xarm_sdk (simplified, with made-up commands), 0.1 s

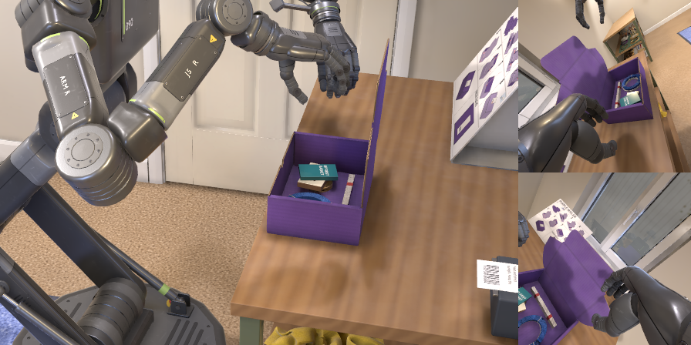R 471 -159 1058, 30 15 -94, 83 45 33, 42, tips 15 19 124, 21 76 125, 4 76 125, -12 78 122, -27 80 109. L 437 182 906, 9 -19 -98, -46 86 -21, 42, tips 15 -20 124, 21 -76 125, 4 -78 125, -13 -76 122, -28 -78 109. Base. Camera 678 -1459 1662, -20 84 -50, 97 24 2
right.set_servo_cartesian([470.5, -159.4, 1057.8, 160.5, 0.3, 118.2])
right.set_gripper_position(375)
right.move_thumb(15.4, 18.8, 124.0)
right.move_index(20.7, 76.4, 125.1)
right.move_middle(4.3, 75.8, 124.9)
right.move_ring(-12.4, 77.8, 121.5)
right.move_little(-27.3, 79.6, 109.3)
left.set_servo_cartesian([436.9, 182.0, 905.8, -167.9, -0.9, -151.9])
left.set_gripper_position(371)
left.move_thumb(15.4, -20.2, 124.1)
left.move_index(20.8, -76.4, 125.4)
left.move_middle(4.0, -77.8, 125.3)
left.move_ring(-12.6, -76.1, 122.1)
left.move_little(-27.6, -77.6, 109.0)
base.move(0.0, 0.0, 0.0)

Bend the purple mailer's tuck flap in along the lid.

right.set_servo_cartesian([492.7, -120.6, 1075.9, 158.8, 1.3, 113.2])
right.set_gripper_position(388)
right.move_thumb(15.4, 16.8, 124.0)
right.move_index(20.7, 77.4, 125.1)
right.move_middle(4.3, 76.2, 125.5)
right.move_ring(-12.5, 77.6, 121.5)
right.move_little(-27.3, 79.4, 109.4)
left.set_servo_cartesian([438.9, 158.6, 904.6, -166.7, -0.9, -161.4])
left.set_gripper_position(321)
left.move_thumb(15.4, -25.2, 123.1)
left.move_index(20.8, -71.5, 124.4)
left.move_middle(4.0, -73.8, 124.3)
left.move_ring(-12.6, -75.3, 122.0)
left.move_little(-27.5, -76.9, 109.0)
